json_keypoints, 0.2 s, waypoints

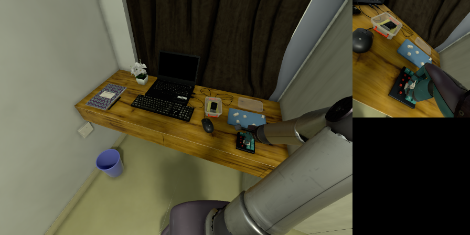R 455 -211 51, 0 0 -100, 94 -34 0, 3, tips 15 33 125, 16 58 126, 6 44 67, -10 42 59, -21 40 54. Base. Camera 21 154 695, 68 1 -74, 1 -100 0
{"arm": {"points": [455.9, -211.1, 171.1, 444.7, -207.3, 51.1, 465.9, -215.0, 51.0], "thumb": [15.1, 33.3, 125.1], "index": [15.7, 57.9, 126.3], "middle": [6.5, 43.7, 66.6], "ring": [-10.2, 41.6, 59.1], "little": [-21.3, 40.5, 53.9]}, "base": [0.0, 0.0, 0.000]}

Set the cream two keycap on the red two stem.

{"arm": {"points": [456.6, -211.5, 164.9, 446.7, -208.0, 45.0, 465.4, -215.0, 44.9], "thumb": [16.0, 41.9, 123.0], "index": [17.2, 49.5, 123.8], "middle": [6.4, 43.7, 66.3], "ring": [-9.9, 41.5, 59.2], "little": [-20.8, 39.9, 54.5]}}
